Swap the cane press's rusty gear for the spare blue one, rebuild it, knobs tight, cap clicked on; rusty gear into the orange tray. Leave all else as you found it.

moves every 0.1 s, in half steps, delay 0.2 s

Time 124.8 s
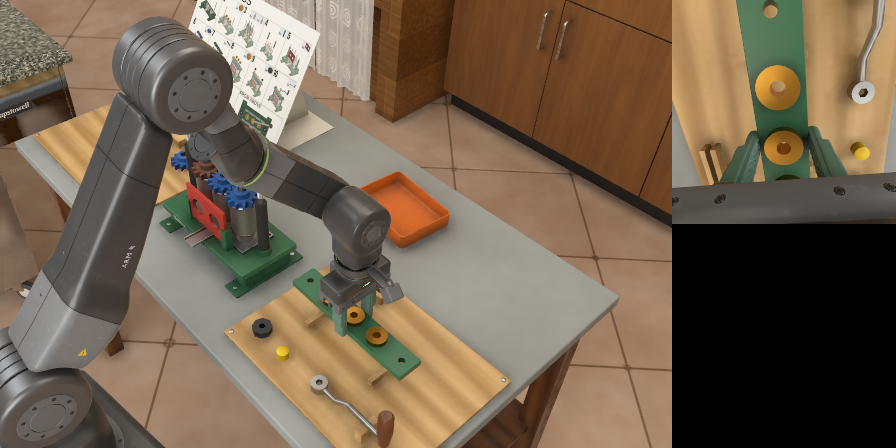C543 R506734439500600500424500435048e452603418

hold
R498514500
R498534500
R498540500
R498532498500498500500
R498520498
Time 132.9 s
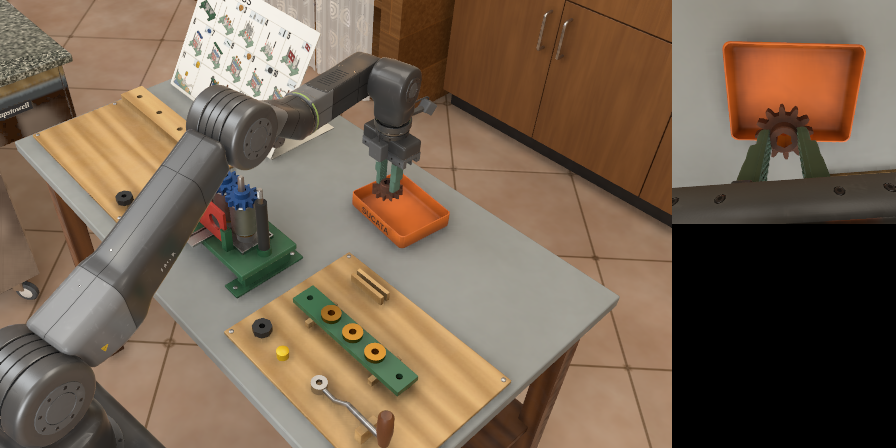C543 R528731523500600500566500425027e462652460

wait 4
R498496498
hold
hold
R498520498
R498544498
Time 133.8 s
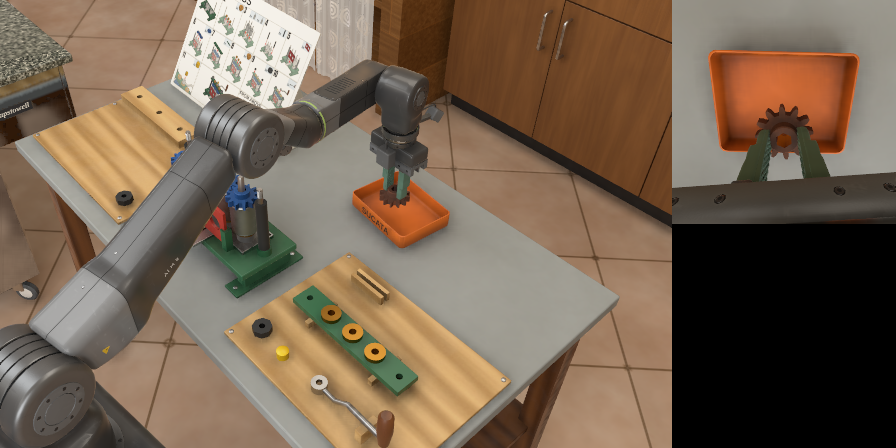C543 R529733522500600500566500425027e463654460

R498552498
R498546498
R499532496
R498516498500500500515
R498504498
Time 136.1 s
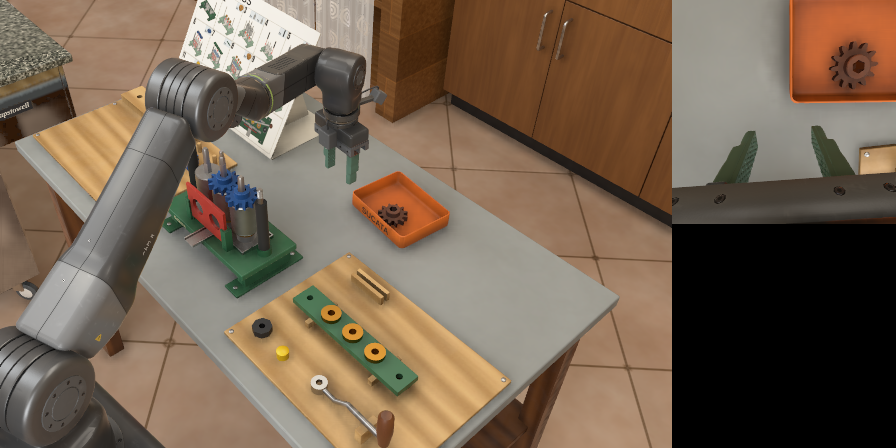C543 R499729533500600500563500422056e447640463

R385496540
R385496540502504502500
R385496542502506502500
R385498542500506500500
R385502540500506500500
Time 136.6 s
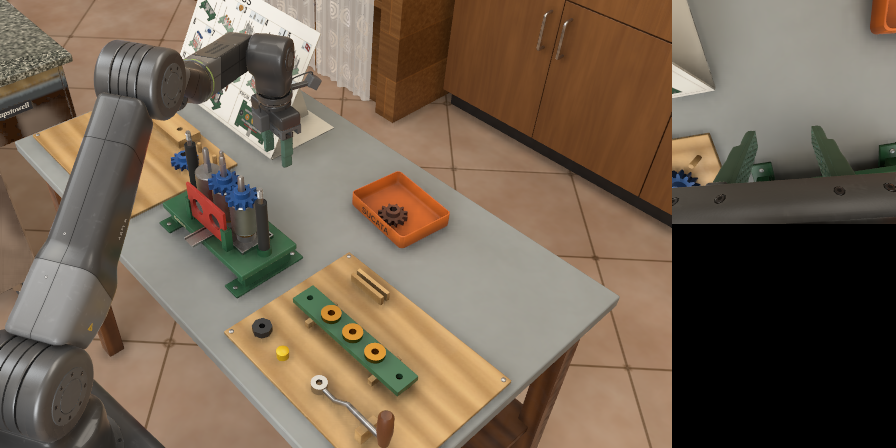C543 R466728545500600500559500419056e429635468

R385502540502506500500
R387504541502506500500
R387508541500506502500
R396510536
R411512533500502500500
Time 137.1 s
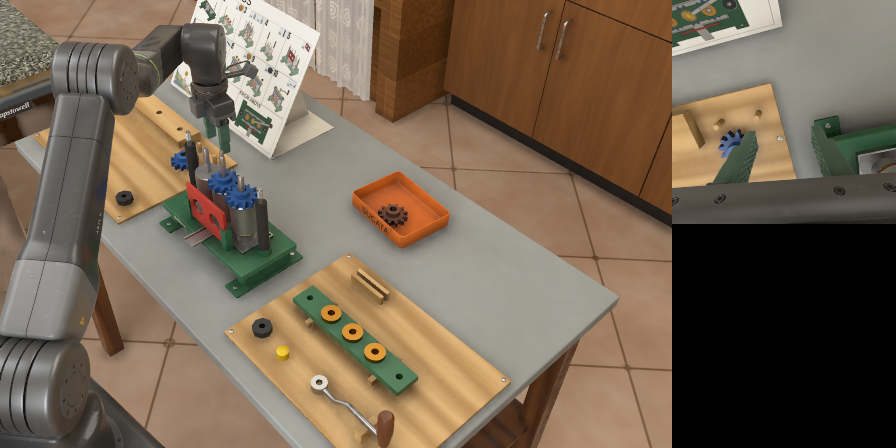C543 R434729557500600500554500416056e412638473

R437512521
R466512510
R487504502
R496500499
hold
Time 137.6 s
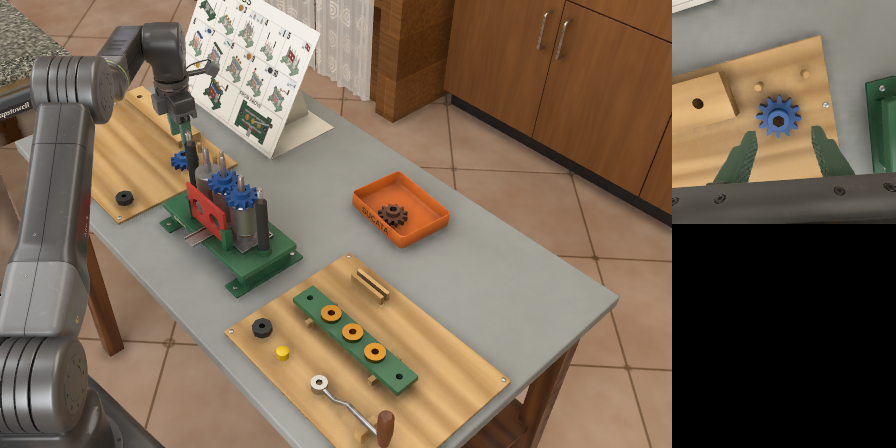C543 R416733564500600499552499415056e401646477

hold
hold
hold
R503498496
R503498494
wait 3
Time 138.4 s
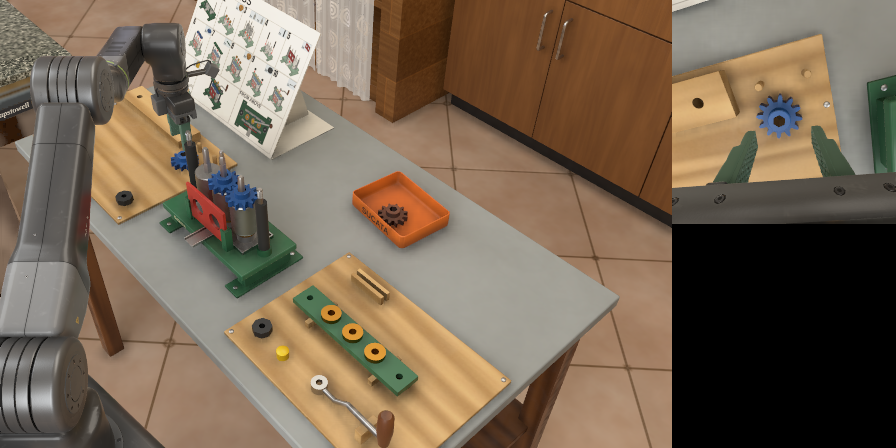C543 R416733564500600499552499415056e401646477

R499518504502514500486
R496538509502526500500
R497548506500520500500
R498542500
R500528498
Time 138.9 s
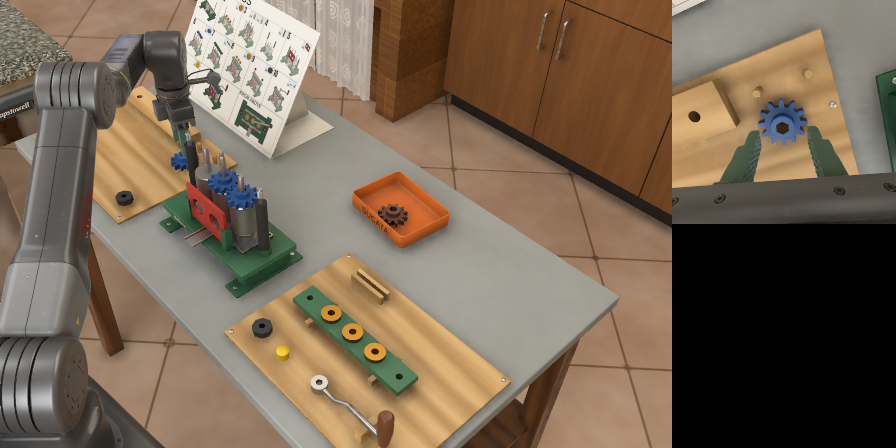C543 R416739566500600500542500409042e401649478

R500514498
hold
R501500496
R500498498500500500460
R500498498500500500460
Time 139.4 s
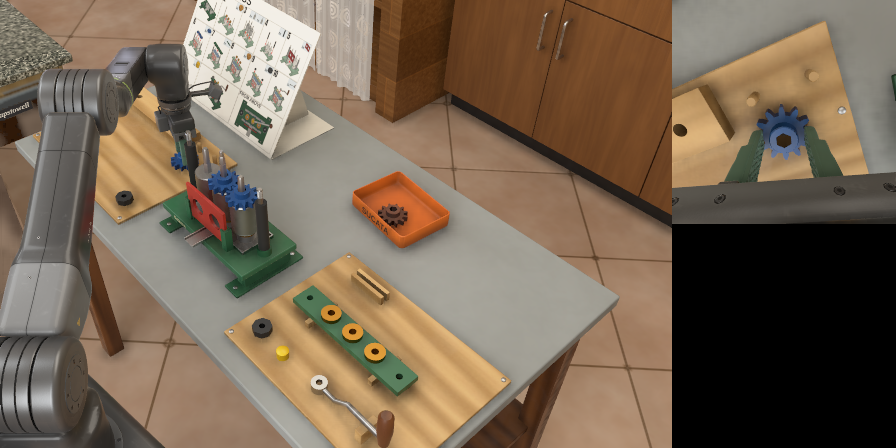C543 R416745566500600500541500409042e400653480

R500498498500500500460
hold
R501498496500500500460
hold
hold
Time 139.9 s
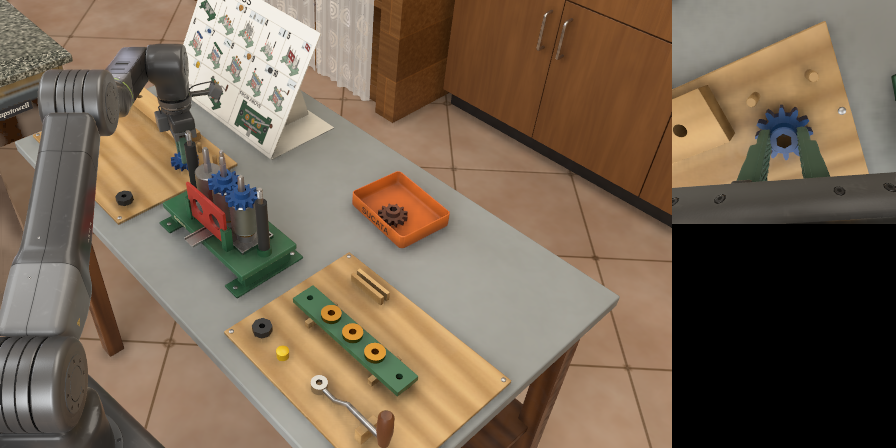C543 R416745566500600500541500409027e401653480

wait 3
R498480498
R500458498
R505426495502496500500
R510402490502492500500
R520388481500490500500
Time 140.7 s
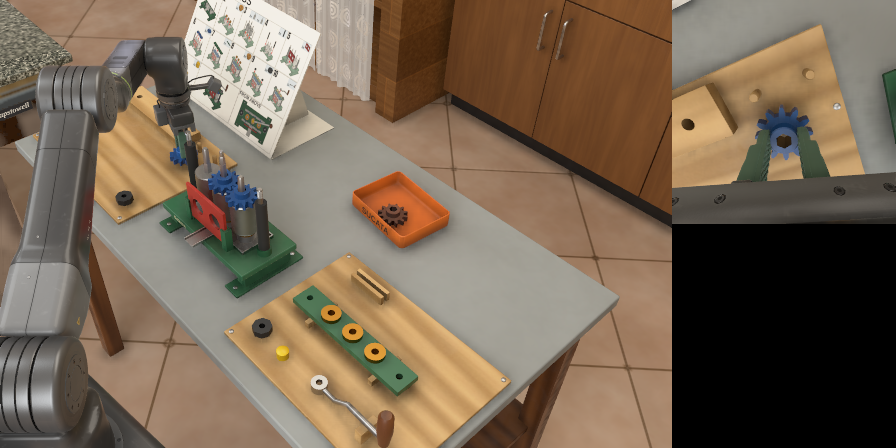C543 R416739565500600500541500409027e400651479

R531390475500488500500
R541394463500488500500
R545400451500488500500
R547408439500488500500
R550418428500488500500
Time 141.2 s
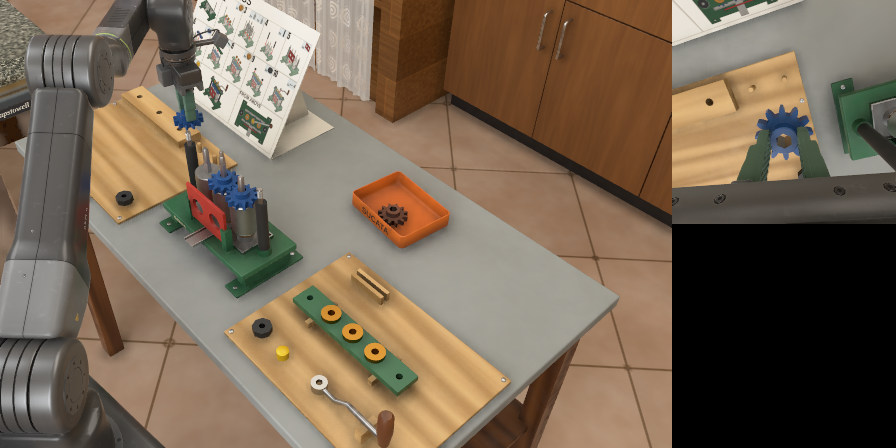C543 R425708557500600501552500414027e405630468

R546430415498488500500
R542442404498486500500
R533460394500486500500
R522476390500488500500
R510500400498492500500
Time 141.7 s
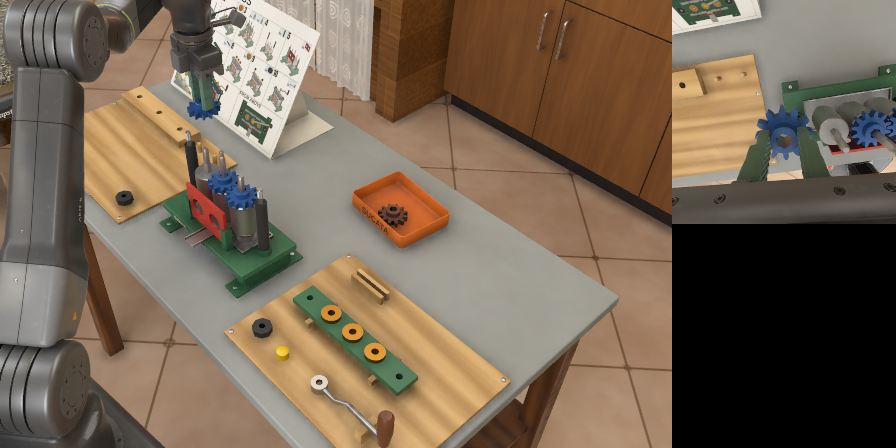C543 R437691534500600501562501422027e410607448

R502520421498494500500
R498528455
R499524484
R499512496
R498502498
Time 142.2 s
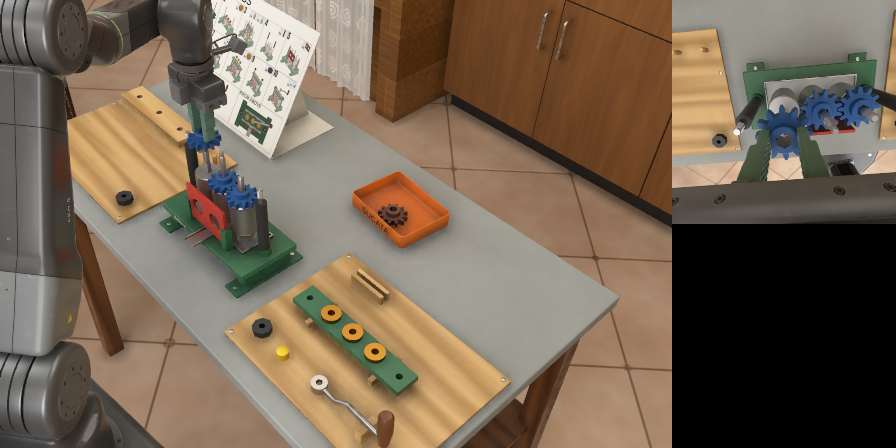C543 R438695517500600500566500425027e410599436

hold
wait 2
R500498498
R500500498
R500504498
R501506496
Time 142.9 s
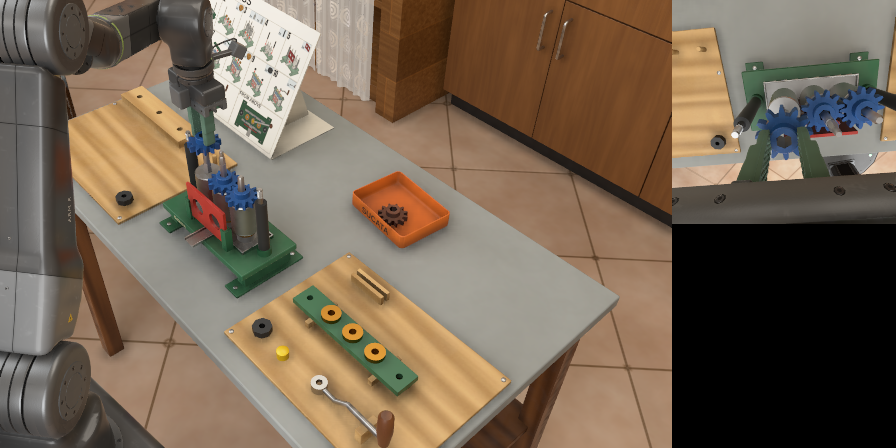C543 R438696517500600500566500425027e410599437

R501508496
R500508498
R500508498
R500508498
R500510498
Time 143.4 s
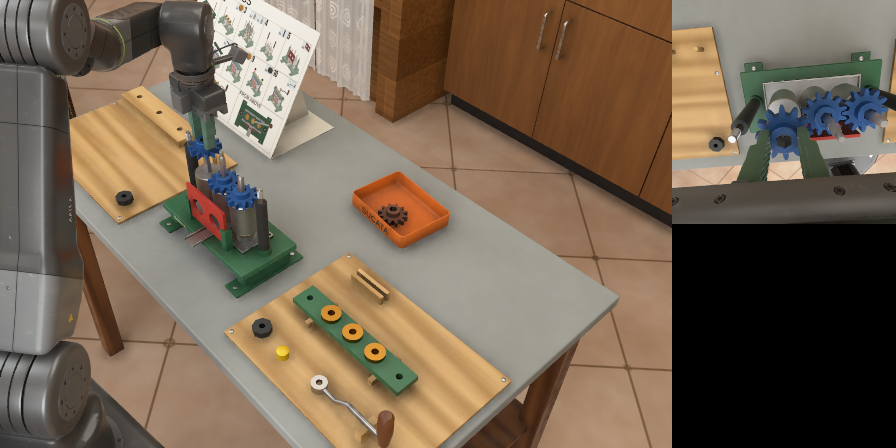C543 R438699517500600500566500425027e410600438

R500510498
R500510498
R500510498
R500510498
R500510498
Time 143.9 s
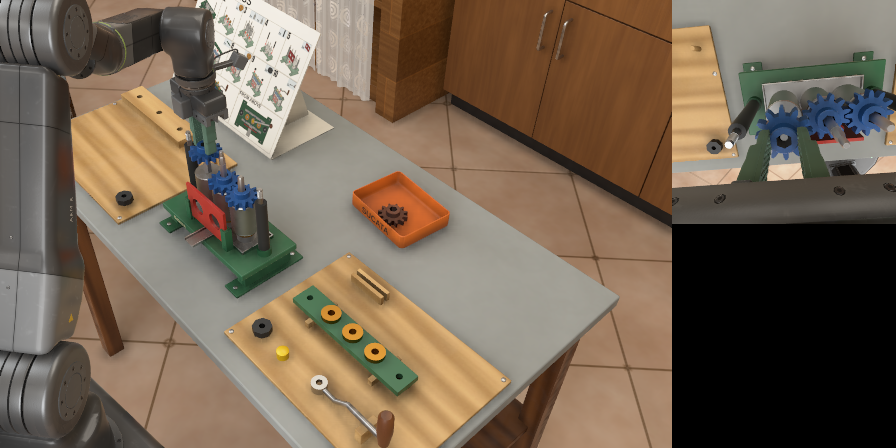C543 R438702517500600499566500425027e411601439

R501510496
R501510496
R500510498
R500510498
R500510498
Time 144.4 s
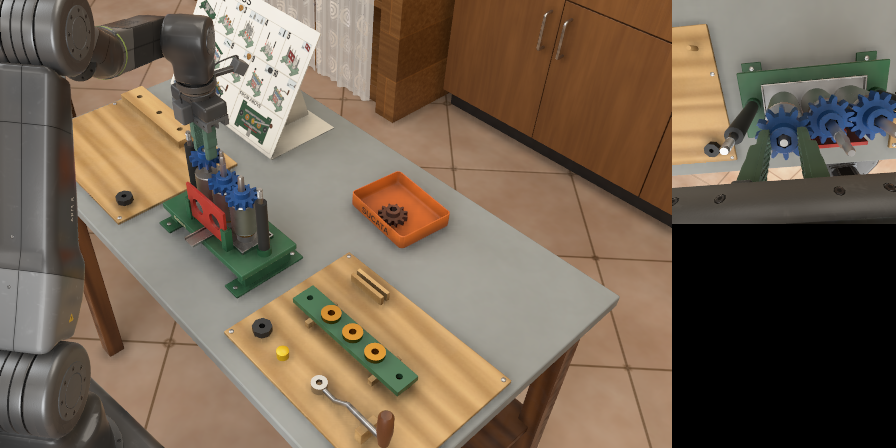C543 R438705517500600500566500425027e411602440

R500510498
R500510498
R500510498
R500510498
R500510498
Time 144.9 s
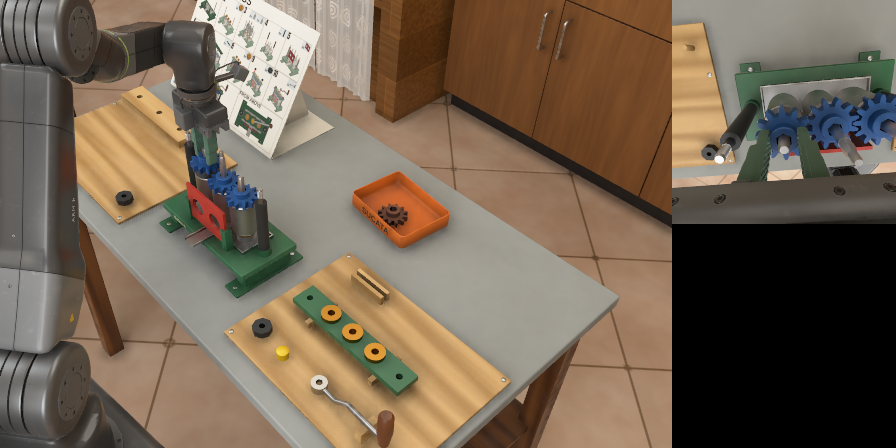C543 R438708517500600499566500425027e411602441

R500510498
R500510498
R500510498
R500510498
R500506498
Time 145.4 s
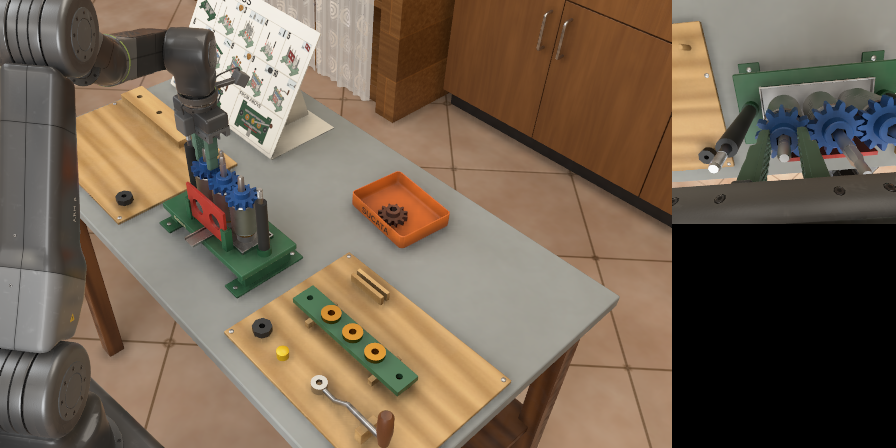C543 R438711517500600499566500425027e411603443

hold
hold
R500498498
hold
hold
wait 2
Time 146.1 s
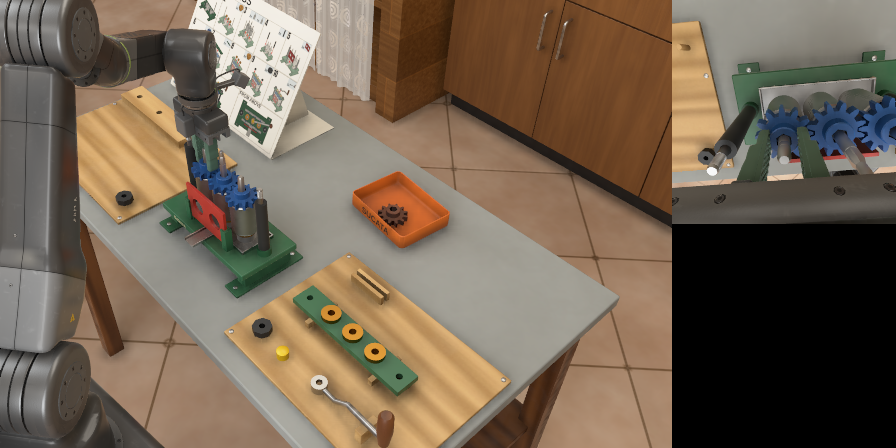C543 R438711517500600499566500425027e411604443

hold
hold
hold
R500498498500500500515
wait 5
R499494496
R501482496502500500500
R501468496
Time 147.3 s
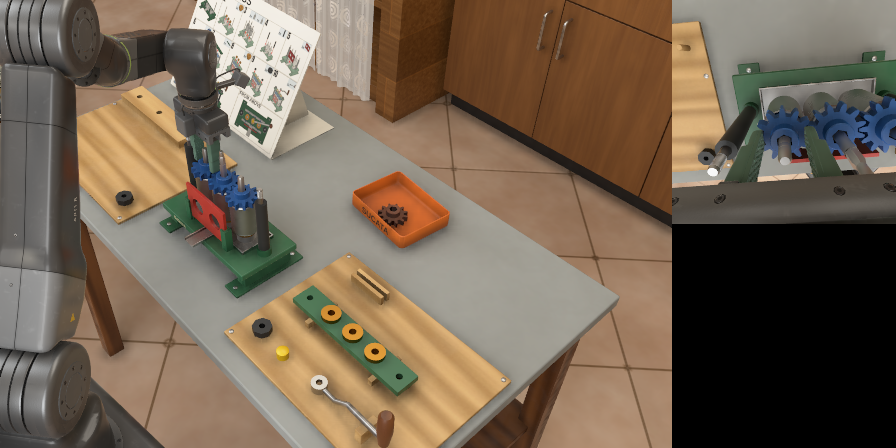C543 R438711517500600499566500425042e411604443

R501452496
R503440494500502500500
R513428482500508500500
R529426463500518500538
R554444437500534500500
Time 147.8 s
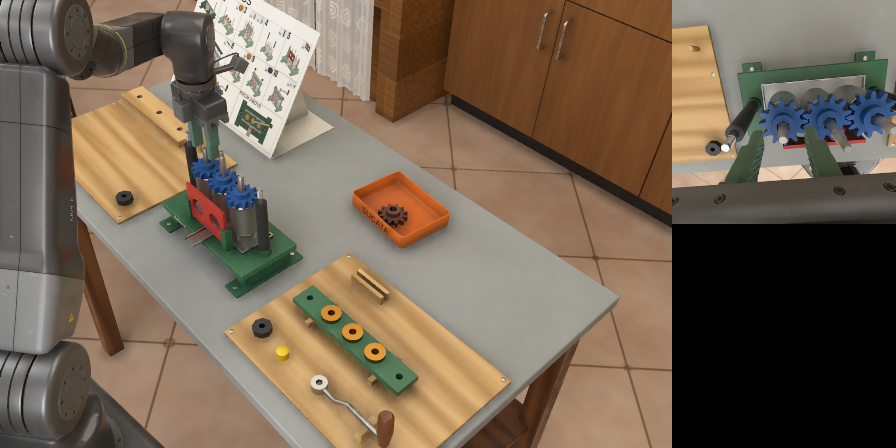C543 R439699516500600500565500424042e411599436

R572468415500544500500
R580492407500548500500
R580510405500550500500
R580522405498552500500
R580530407498552500500
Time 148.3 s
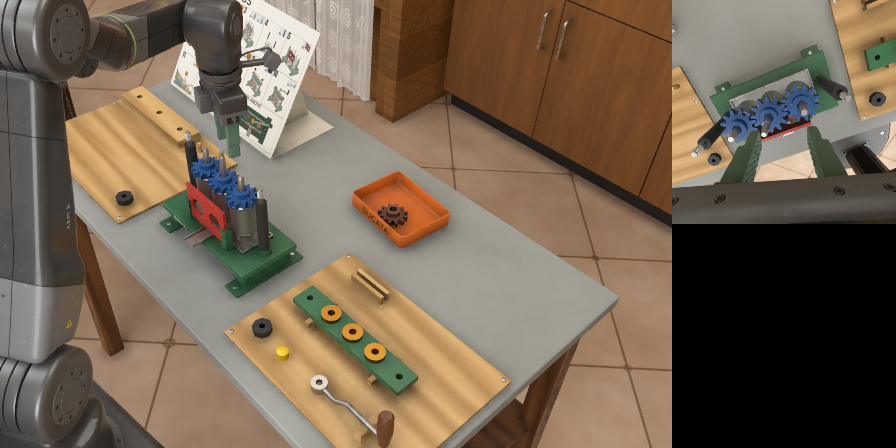C543 R454689499500600501537501407058e415592423

R577536408500550498500
R575542410500550498500
R575548412498550500500
R574552414498550500500
R572556415500550498500
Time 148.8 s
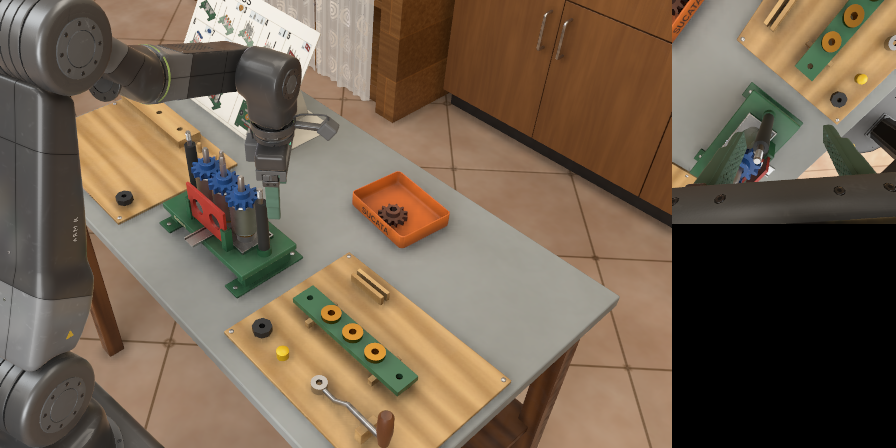C543 R476699473500600501488501401080e424590415

R570562417500550498500
R567568421498550500500
R564574426498548500500
R552578436500540498500
R539574450500530498500
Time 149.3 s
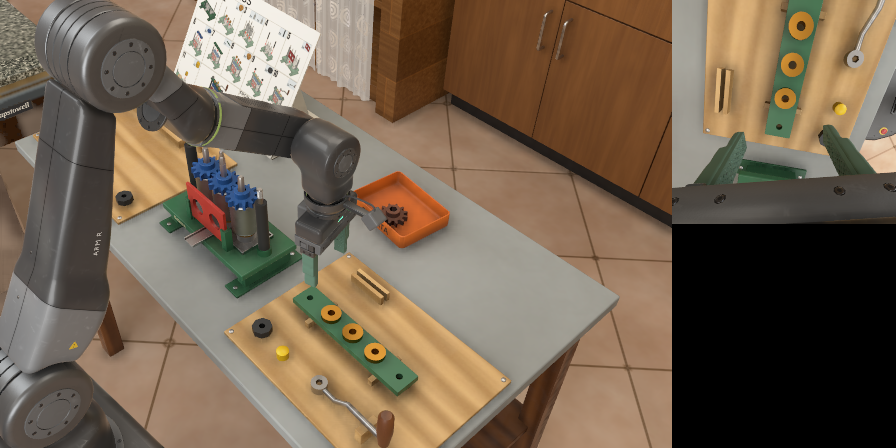C543 R497715450499600500443500418080e438595415

R521556471500516498500
R508536489500506498500
R500514498
hold
R498498500
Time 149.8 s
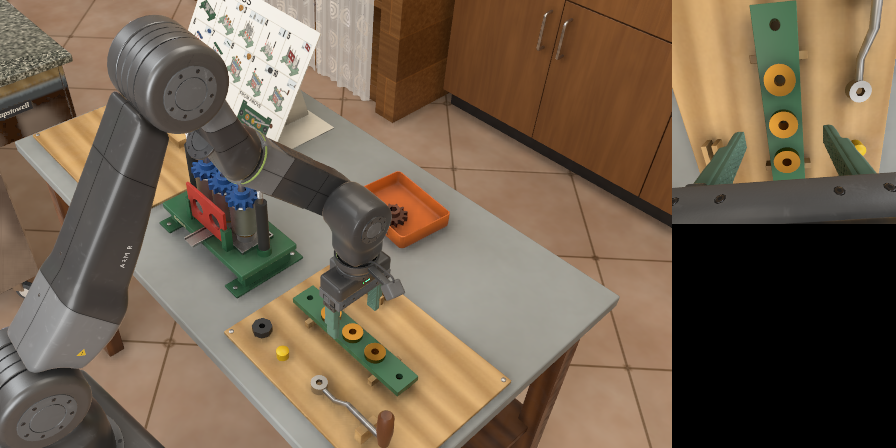C543 R506733439500600501425500434080e452602417

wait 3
R498500502
hold
hold
R498498500
hold
hold
R498520500500500500486
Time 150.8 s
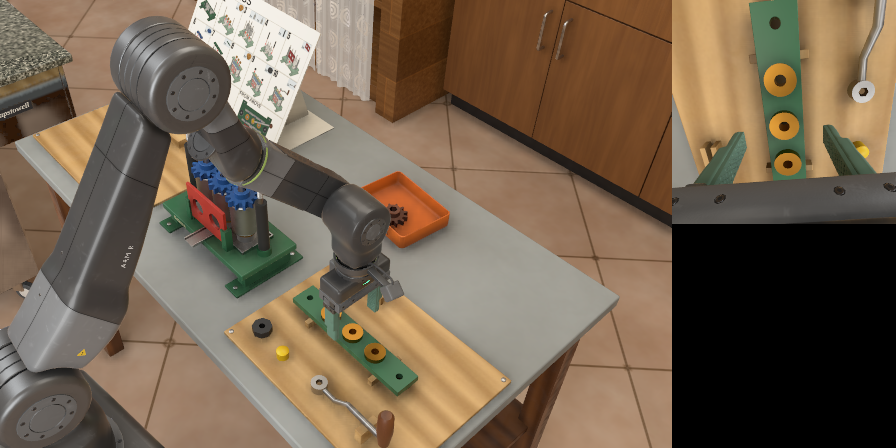C543 R506734440500600500425500434080e452603418

R498542500
R498548500
R498542498
R496530497
R498516500
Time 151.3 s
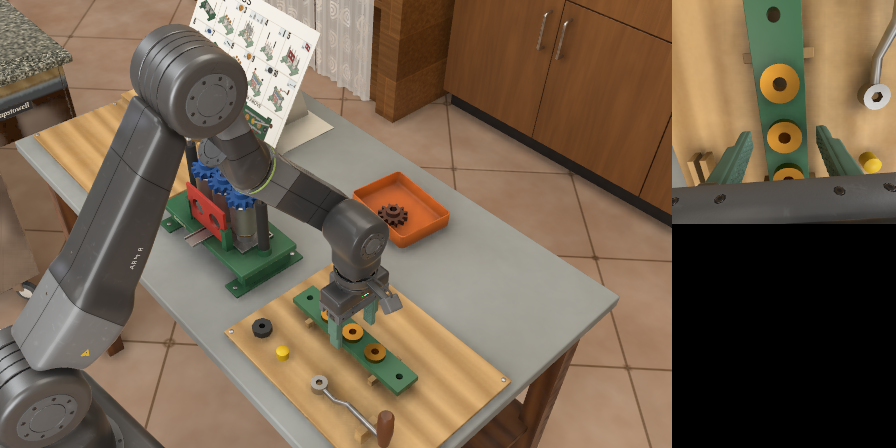C543 R506742440500600500425500434066e456606421

R498506500
hold
hold
R498498500500500500460
R498498500500500500460
R500498500500500500460
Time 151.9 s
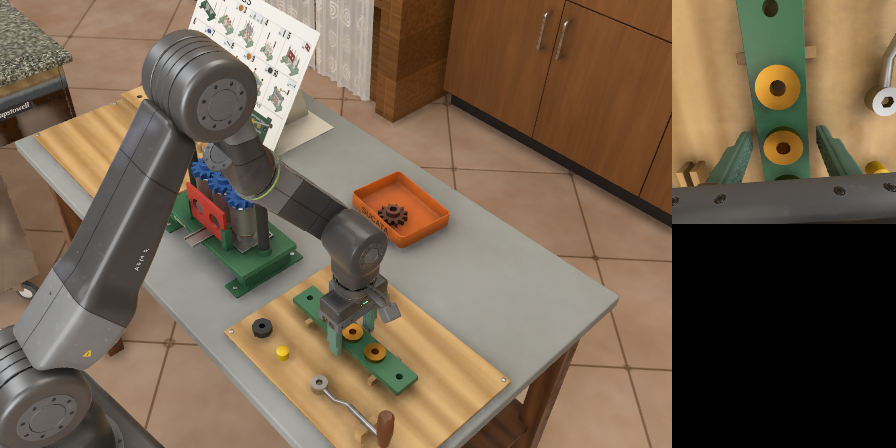C543 R506746440500600500425500434066e458609423

R500498500500500500460
R498498500500500500490
R498498500500500500490
R498498500500500500490
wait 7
R500480500
R499460504
R498434522
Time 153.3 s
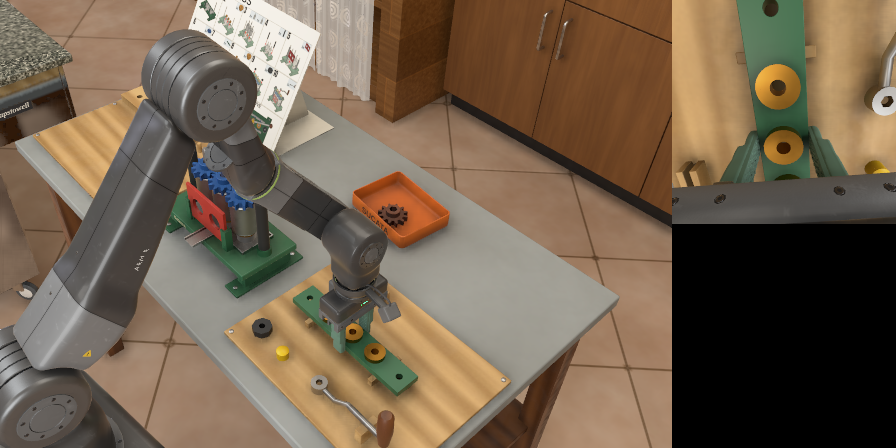C543 R506746440500600500425500434048e458609423

R494412544
R491410563
R487420575
R482430580
R475434581
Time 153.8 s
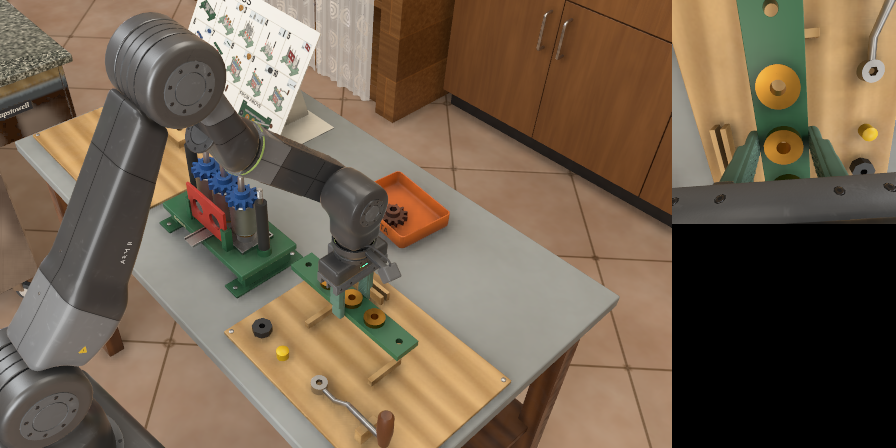C543 R505729448500600500425500434048e449602420

R467436579
R462438578
R458440578
R452442577
R445444571
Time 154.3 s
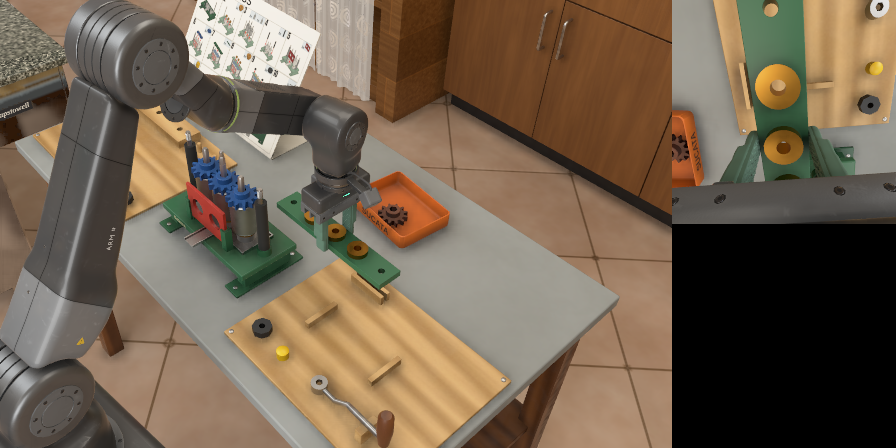C543 R497713471500600500425500434048e439599424

R437448568
R432450563
R427452558
R421454553
R416460548
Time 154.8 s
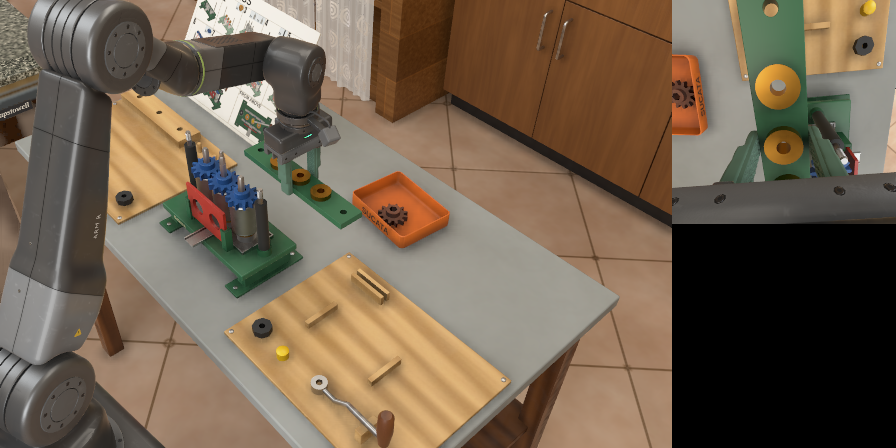C543 R481700491500600500425500434048e429597428

R411466543
R408472536
R414484525
R428496514
R459510505
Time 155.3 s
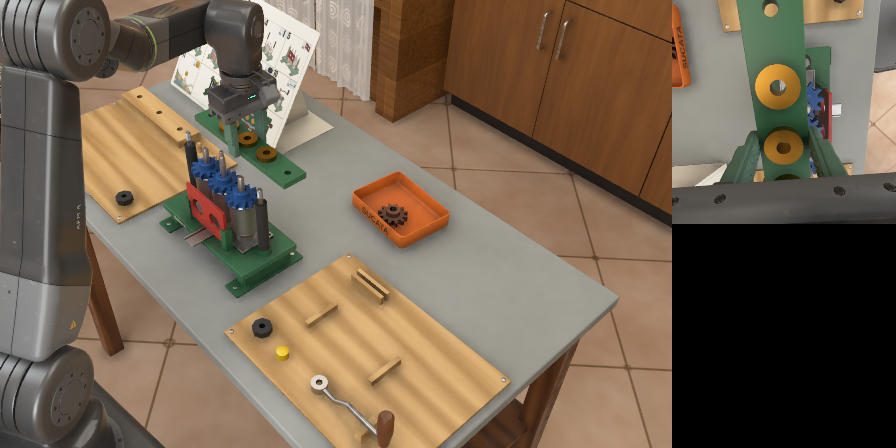C543 R457691504500600500425500434048e417595429

R486516499
R500508498
R501496496
hold
hold
